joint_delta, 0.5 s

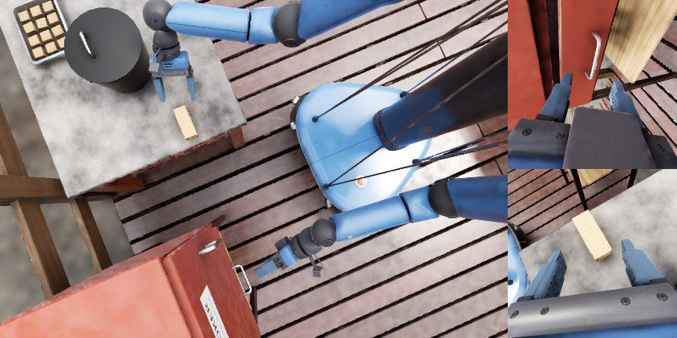R joints 28 28 68 40 -99 88, 591 -328 113, 22 60 -76, 94 -35 0, 77. L joints -5 -8 87 -44 -24 -46, 560 237 29, 87 21 -46, -47 0 -88, 54. Torso joints 489. Camera 500 16 1030, -3 -7 -100, -92 40 0

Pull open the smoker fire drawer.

R457507384498609458500 L519592346400555602471
